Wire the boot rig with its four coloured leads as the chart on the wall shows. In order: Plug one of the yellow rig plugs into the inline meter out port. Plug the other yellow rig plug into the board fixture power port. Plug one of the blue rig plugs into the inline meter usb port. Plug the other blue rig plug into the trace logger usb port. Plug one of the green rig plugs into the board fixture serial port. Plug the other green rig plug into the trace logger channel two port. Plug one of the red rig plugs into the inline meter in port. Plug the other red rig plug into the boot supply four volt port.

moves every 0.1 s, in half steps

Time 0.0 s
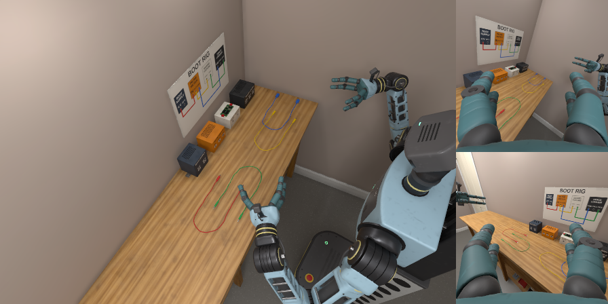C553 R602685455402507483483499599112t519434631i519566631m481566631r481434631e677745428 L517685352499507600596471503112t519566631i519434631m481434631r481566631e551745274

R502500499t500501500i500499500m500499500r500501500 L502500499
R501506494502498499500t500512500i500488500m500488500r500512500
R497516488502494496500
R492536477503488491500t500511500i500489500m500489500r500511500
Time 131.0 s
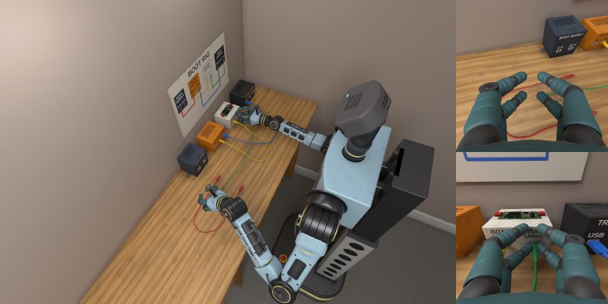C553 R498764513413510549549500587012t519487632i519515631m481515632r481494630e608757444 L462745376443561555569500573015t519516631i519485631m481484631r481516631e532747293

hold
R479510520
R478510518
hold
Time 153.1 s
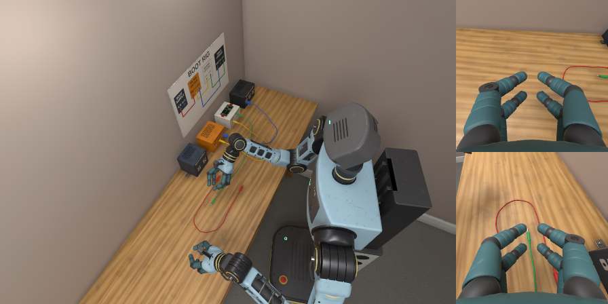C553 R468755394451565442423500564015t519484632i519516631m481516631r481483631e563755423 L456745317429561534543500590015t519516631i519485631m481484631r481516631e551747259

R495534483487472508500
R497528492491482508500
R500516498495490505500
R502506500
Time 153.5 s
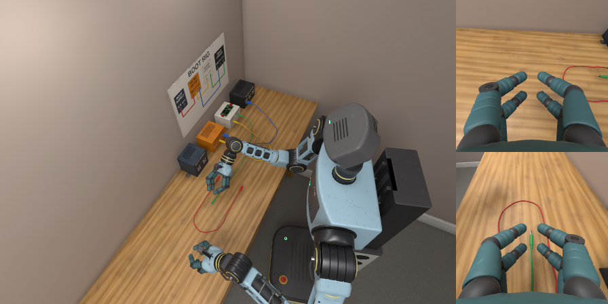C553 R468760392456560433417500555015t519484632i519516631m481516631r481483631e563755423 L456745317429561534543500590015t519516631i519485631m481484631r481516631e551747259

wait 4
R500500500
hold
hold
hold
R502504500494500503500
R502512500487500508500
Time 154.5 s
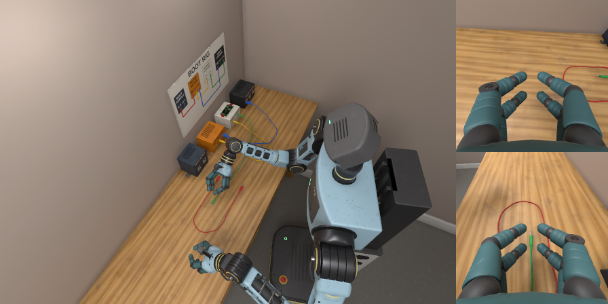C553 R467760391455558432417500555015t519484632i519516631m481516631r481483631e563755423 L456745317429561534543500590015t519516631i519485631m481484631r481516631e551747259

R504524497478500514500
R503532495471500521500
R503540495465500524500
R504544497465500524500
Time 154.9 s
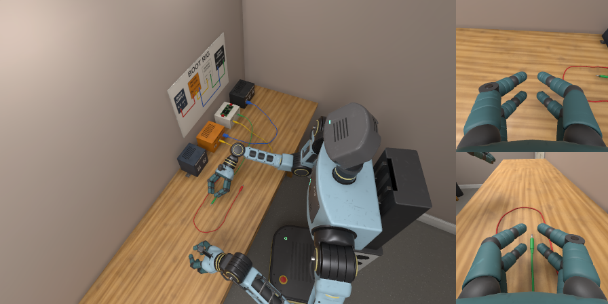C553 R467766390450539423416500555015t519484632i519516631m481516631r481483631e569757420 L456745317429561534543500590015t519516631i519485631m481484631r481516631e551747259

R502544498471500519500
R502540498478502514500
R502530498487502508500
R502520498
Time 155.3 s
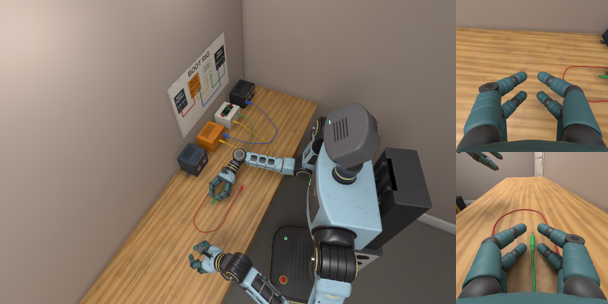C553 R467772390447525419417500555015t519484632i519516631m481516631r481483631e571758416 L456745317429561534543500590015t519516631i519485631m481484631r481516631e551747259

hold
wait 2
Rm500500501
Rr500501501
Rt500506500i500494500m500496501r500504501
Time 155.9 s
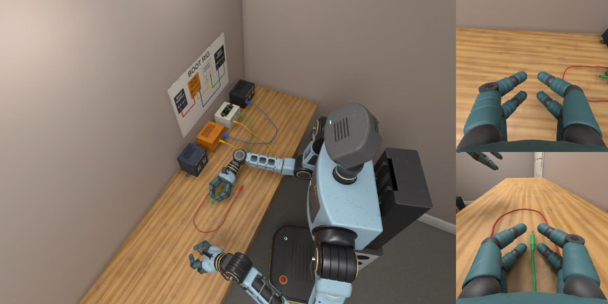C553 R467772390446524419417500555015t519485632i519516631m481516631r481484631e571758416 L456745317429561534543500590015t519516631i519485631m481484631r481516631e551747260

Rm500495500
R500502498t500506500m500494500r500506500
Rt500506499i500494499m500493499r500507499
Rt500506499i500494499m500493499r500507499
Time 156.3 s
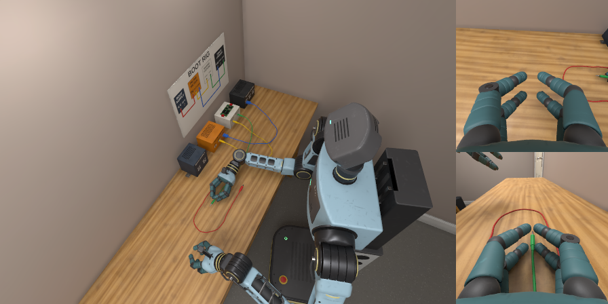C553 R467772390446524419417500555000t519492631i519509631m481511632r481487632e571758416 L456745317429561534543500590015t519516631i519485631m481484631r481516631e551747260

Ri500495500m500494499r500507499
Ri500496500m500494499r500507499
Rt500502500m500495500r500507499
Rt500503499i500496498m500496499r500506498
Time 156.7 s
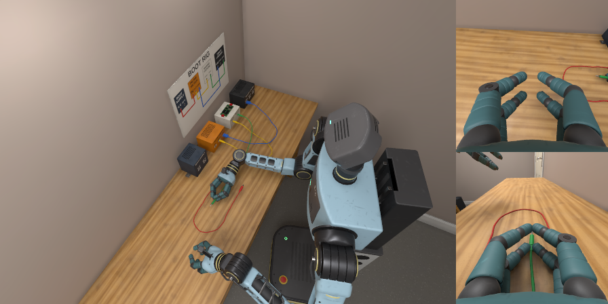C553 R467772390446524419417500555000t519494632i519507632m481508632r481490632e571758416 L457745317429561534543500590015t519516631i519485631m481484631r481516631e551747260

Rt500507497i500490495m500491496r500511495
Rr500511495
Ri500490496
hold
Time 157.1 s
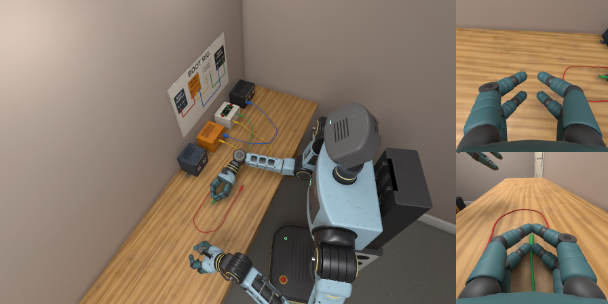C553 R467772389446524419417500555000t519495631i519506631m481506631r481491632e571758416 L456745317429561534543500590015t519516631i519485631m481484631r481516631e551747260

hold
Rt500490500i500505500
hold
Ri500505499
Ri500506500
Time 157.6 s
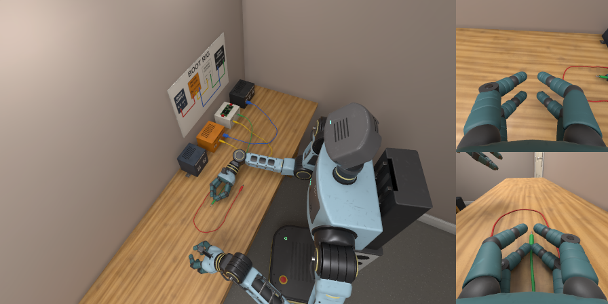C553 R467772389446524419417500555009t519485631i519511631m481506631r481491632e571758416 L456745317429561534543500590015t519516631i519485631m481484631r481516631e551747260

Ri500505500
hold
hold
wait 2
R502492502
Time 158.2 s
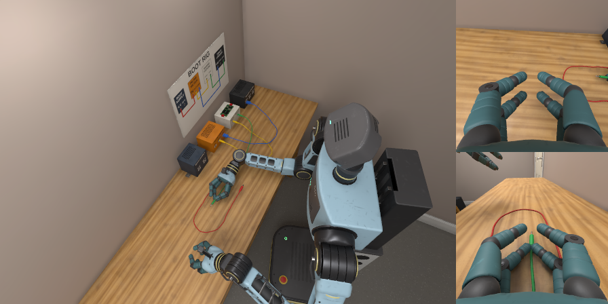C553 R467772389446524419417500555014t519485631i519515631m481506631r481491632e571758416 L456745317429561534543500590015t519516631i519485631m481484631r481516631e551747260

R503480504
R506462513500502500500
R514450524502506500500
R524450545502512498500
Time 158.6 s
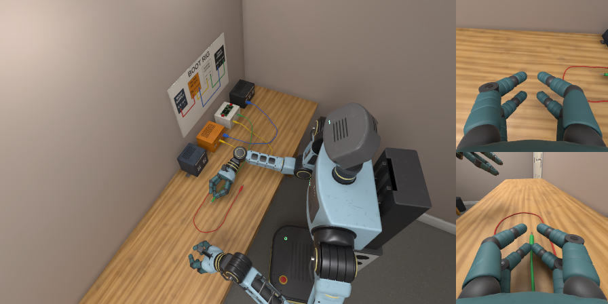C553 R468767391445525420418500557014t519485631i519515631m481506631r481492631e572758417 L456745317429561534543500590015t519516631i519485631m481484631r481516631e551747259

R531458564501516496500
R538466581501520496500
R541474590503524495500
R547480598503526495500
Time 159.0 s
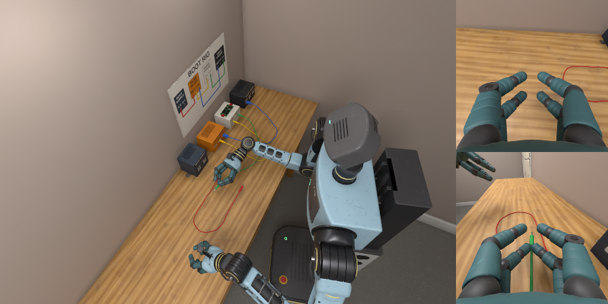C553 R474761405437528428425501566014t519485631i519515631m481506631r481492631e580759420 L456745317429561534543500590015t519516631i519485631m481484631r481516631e551747259

R547484602503528495500
R550486607503530495500e546498509
R551488609503530495500
R551490613505530495500
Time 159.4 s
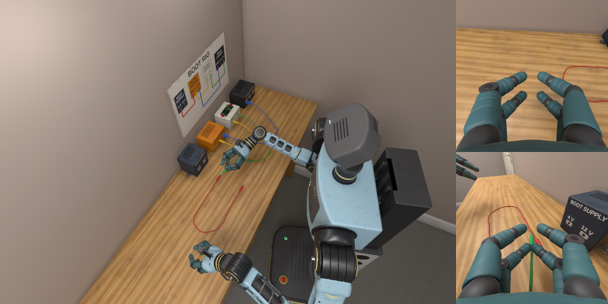C553 R482758424426532441438502578014t519485631i519515631m481506631r481492631e589758422 L456745317429561534543500590015t519516631i519485631m481484631r481516631e551747259

R551490613505530495500
R552490615503530495500
R554490615503530495500
R554494615503530495500
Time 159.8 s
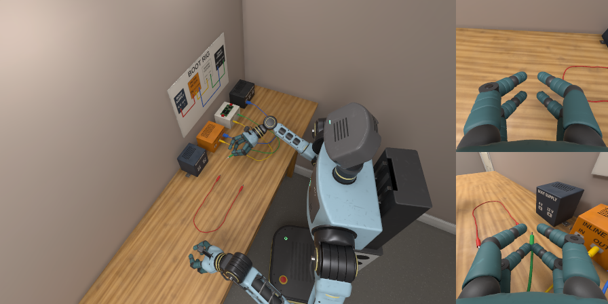C553 R491756445418535456453501588014t519485631i519515631m481506631r481492631e596757425 L456745317429561534543500590015t519516631i519485631m481484631r481516631e551747259

R554494615504530497500
R556496614504530497500
R555496612502530498500e514494512
R555498612502528498500e508494513
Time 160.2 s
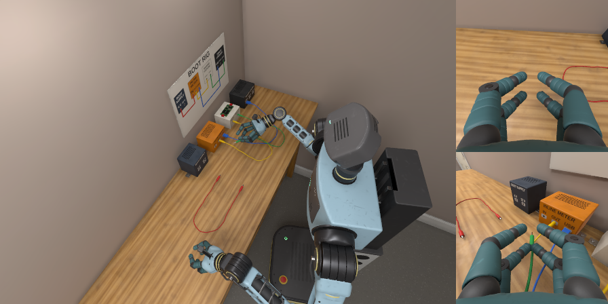C553 R501755465412538472470501595014t519485631i519515631m481506631r481492631e600755428 L456745317429561534543500590015t519516631i519485631m481484631r481516631e551747259

R555500612502528498500
R555500612502528500500
R557502612502528500500
R557502612502526500500
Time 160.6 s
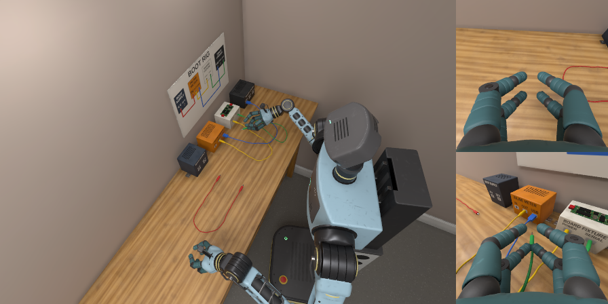C553 R510755486409538487486500599014t519485631i519515631m481506631r481492631e601754431 L456745317429561534543500590015t519516631i519485631m481484631r481516631e551747260

R557502612502526500500
R557504610500526502500
R559506610500526502500
R559506608501526504500
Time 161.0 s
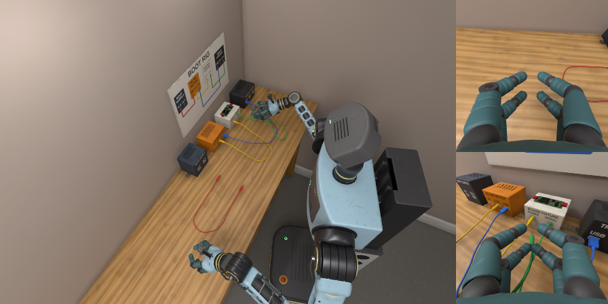C553 R520756506407538501501500600014t519485631i519515631m481506631r481492631e601752437 L456745317429561534543500590015t519516631i519485631m481484631r481516631e551747260

R557506608503524504500
R554506607501524504500
R552508603500524502500
R549508599501526504500
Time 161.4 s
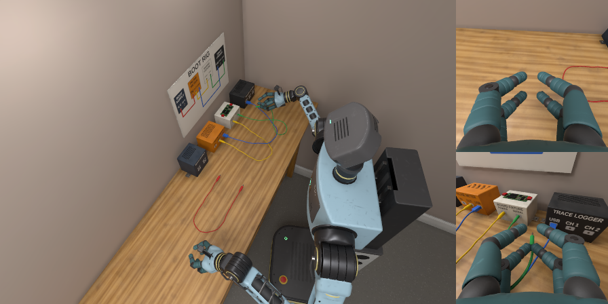C553 R530757525408536514514500599014t519485631i519515631m481506631r481492631e600749445 L456745318429561534543500590015t519516631i519485631m481484631r481516631e551747260

R545508598503526504500
R538512593503528506500
R529516586503530508500
R514522575504532510500
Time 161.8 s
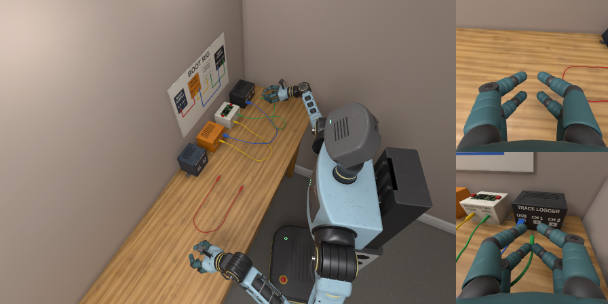C553 R536759542410532528530499595014t519485631i519515631m481506631r481492631e597746451 L456745318429561534543500590015t519516631i519485631m481484631r481516631e551747260

R498524559504532512500
R486522539504528510500
R483518521503522508500
R489510508
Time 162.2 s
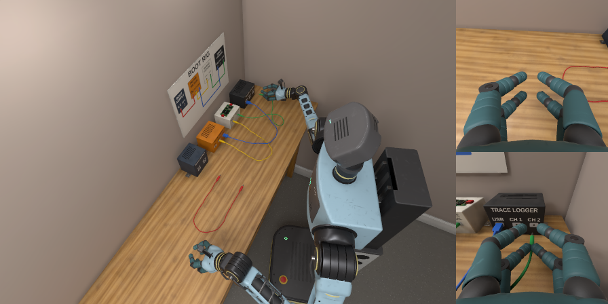C553 R535762551414526544545500589014t519485631i519515631m481506631r481492631e591747451 L456745318429561534543500590015t519516631i519485631m481484631r481516631e551747260

hold
R500502500500502502500
hold
hold
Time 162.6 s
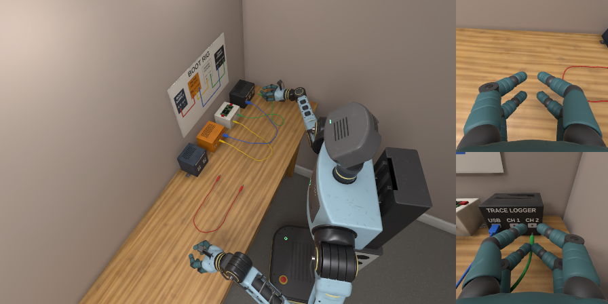C553 R534763552415524546547500588014t519485631i519515631m481506631r481492631e590747451 L456745318429561534543500590015t519516631i519485631m481484631r481516631e551747260

R496500501505500507500
R492504503509500515500
R489506506511500518500
R487506508509500519500
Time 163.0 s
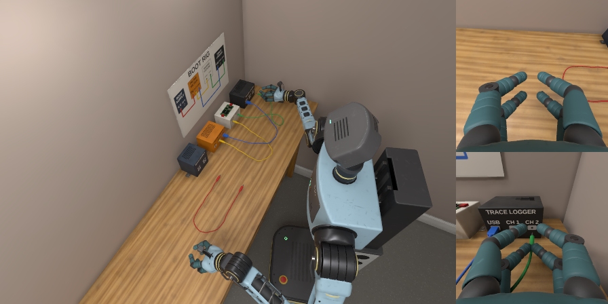C553 R533764553413517547547500588014t519485631i519515631m481506631r481492631e587747451 L456745318429561534543500590015t519516631i519485631m481484631r481516631e551747260

R489504506506500513500
R491500506
R492498503
R492498503
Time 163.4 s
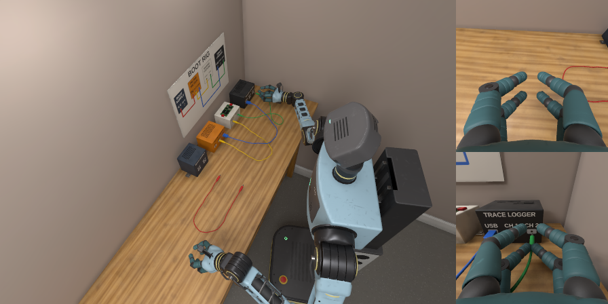C553 R531765554412510547547500588014t519485631i519515631m481506631r481492631e584746453 L456745318429561534543500590015t519516631i519485631m481484631r481516631e551747260

R490498504
R488498504
hold
R498498500
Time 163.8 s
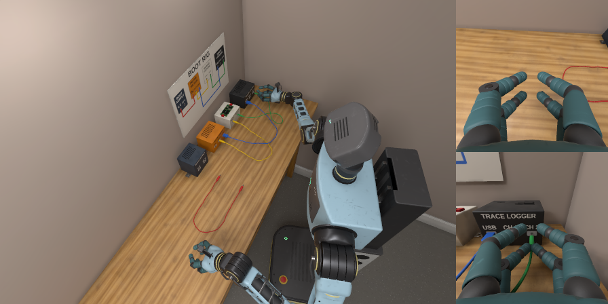C553 R529765555412510547547500588014t519485631i519515631m481506631r481492631e583745454 L456745318429561534543500590015t519516631i519485631m481484631r481516631e551747260

hold
hold
hold
hold
R494498503
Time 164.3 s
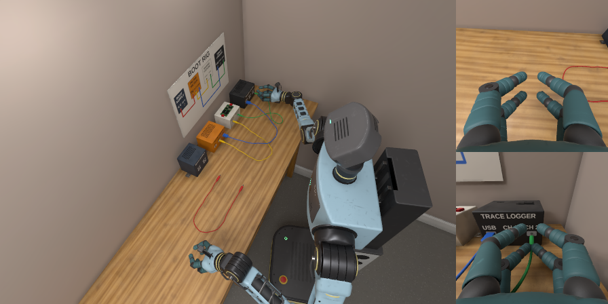C553 R529765555412511547547500588014t519485631i519515631m481506631r481492631e583745454 L456745318429561534543500590015t519516631i519485631m481484631r481516631e551747260

R487498506
R481498509
R479498510
R477498510
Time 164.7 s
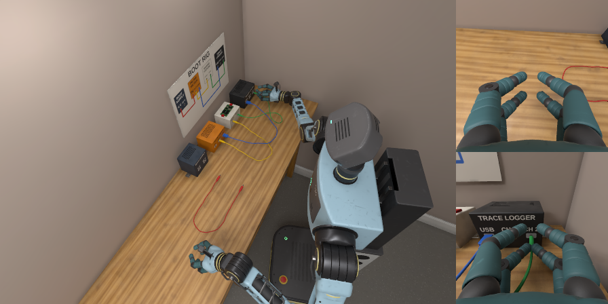C553 R527764556412511547547500588014t519485631i519515631m481505630r481492631e582744456 L457745317429561534543500590015t519516631i519485631m481484631r481516631e551747260

R476498512
R477498510
hold
R485502507
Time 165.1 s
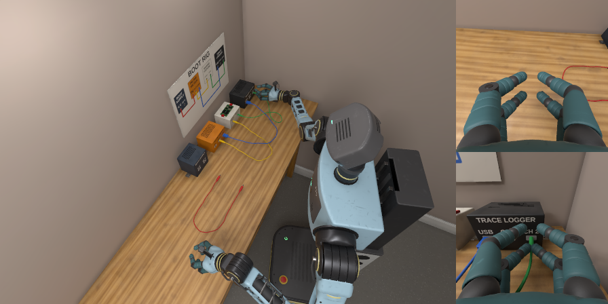C553 R526764557412511547547500588014t519485631i519515631m481505630r481492630e581743457 L457745317429561534543500590015t519516631i519485631m481484631r481516631e551747260

R485504507
hold
R485502507
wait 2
R492502501
